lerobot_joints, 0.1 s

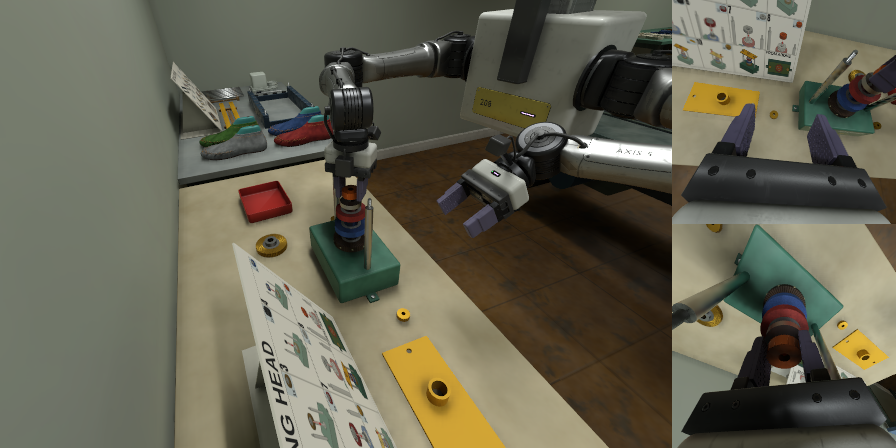R joints 90 12 -89 77 89 -91 28, 578 -4 217, 0 0 -100, -60 80 0, 36. L joints 90 60 -102 138 23 -66 -96, 488 205 238, 82 -17 -54, -20 -98 0, 66. Torso joints 310. Base. Camera 907 493 572, -40 -69 -60, -85 52 -4
{"right_j1.pos": 89.7, "right_j2.pos": 12.4, "right_j3.pos": -89.2, "right_j4.pos": 77.4, "right_j5.pos": 89.5, "right_j6.pos": -90.9, "right_j7.pos": 27.9, "right_grip.pos": 39, "left_j1.pos": 90.0, "left_j2.pos": 60.4, "left_j3.pos": -101.9, "left_j4.pos": 138.2, "left_j5.pos": 23.2, "left_j6.pos": -66.3, "left_j7.pos": -96.0, "left_grip.pos": 70, "t1.pos": 310.1, "forward.pos": 0.0, "left.pos": 0.0, "turn_left.pos": 0.0}

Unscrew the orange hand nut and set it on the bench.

{"right_j1.pos": 89.9, "right_j2.pos": 11.9, "right_j3.pos": -89.4, "right_j4.pos": 76.7, "right_j5.pos": 89.7, "right_j6.pos": -90.5, "right_j7.pos": -2.4, "right_grip.pos": 1, "left_j1.pos": 90.2, "left_j2.pos": 60.5, "left_j3.pos": -101.9, "left_j4.pos": 138.1, "left_j5.pos": 23.4, "left_j6.pos": -66.1, "left_j7.pos": -96.3, "left_grip.pos": 70, "t1.pos": 309.5, "forward.pos": 0.0, "left.pos": 0.2, "turn_left.pos": 0.0}
